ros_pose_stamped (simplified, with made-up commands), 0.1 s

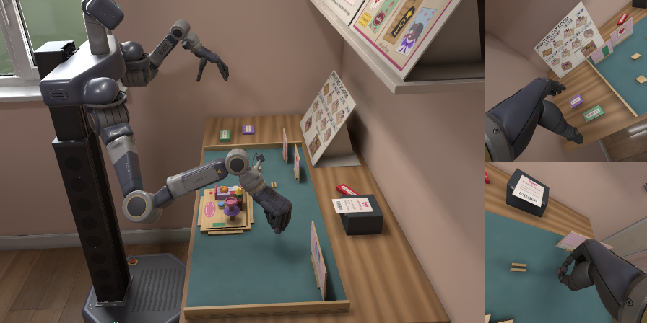R 575 -407 890, 1 1 -100, 91 -42 0, 3, tips 15 33 124, 16 59 126, 6 44 66, -10 41 59, -21 41 53. L 367 367 1091, 0 0 -100, -100 0 0, 96, tips 15 12 123, 21 -106 124, 4 -106 125, -13 -107 122, -28 -104 102. Base. Camera 479 -1437 1697, 0 87 -49, 100 -2 -4
right_pose: {position: {x: 0.5749, y: -0.4074, z: 0.8900}, orientation: {x: -0.842, y: -0.539, z: -0.005, w: 0.002}}
right_gripper: {position: 0.0031}
right_thumb: {thumb_x: 0.0152, thumb_y: 0.0330, thumb_z: 0.1239}
right_index: {index_x: 0.0157, index_y: 0.0585, index_z: 0.1257}
right_middle: {middle_x: 0.0065, middle_y: 0.0437, middle_z: 0.0663}
right_ring: {ring_x: -0.0102, ring_y: 0.0413, ring_z: 0.0590}
right_little: {little_x: -0.0214, little_y: 0.0410, little_z: 0.0534}
left_pose: {position: {x: 0.3669, y: 0.3673, z: 1.0907}, orientation: {x: 0.707, y: -0.707, z: 0.000, w: 0.002}}
left_gripper: {position: 0.0960}
left_thumb: {thumb_x: 0.0151, thumb_y: 0.0120, thumb_z: 0.1231}
left_index: {index_x: 0.0211, index_y: -0.1057, index_z: 0.1242}
left_middle: {middle_x: 0.0040, middle_y: -0.1062, middle_z: 0.1253}
left_ring: {ring_x: -0.0125, ring_y: -0.1069, ring_z: 0.1215}
left_little: {little_x: -0.0281, little_y: -0.1044, little_z: 0.1022}
base: {forward: 0.0000, left: 0.0000, turn_left: 0.000}

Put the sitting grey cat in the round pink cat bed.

right_pose: {position: {x: 0.5531, y: -0.3872, z: 0.9005}, orientation: {x: -0.770, y: -0.637, z: -0.011, w: 0.009}}
right_gripper: {position: 0.0000}
right_thumb: {thumb_x: 0.0159, thumb_y: 0.0391, thumb_z: 0.1223}
right_index: {index_x: 0.0166, index_y: 0.0522, index_z: 0.1238}
right_middle: {middle_x: 0.0064, middle_y: 0.0437, middle_z: 0.0661}
right_ring: {ring_x: -0.0104, ring_y: 0.0415, ring_z: 0.0588}
right_little: {little_x: -0.0209, little_y: 0.0410, little_z: 0.0532}
left_pose: {position: {x: 0.3671, y: 0.3675, z: 1.0906}, orientation: {x: 0.707, y: -0.707, z: 0.000, w: 0.001}}
base: {forward: -0.0001, left: 0.0001, turn_left: 0.000}
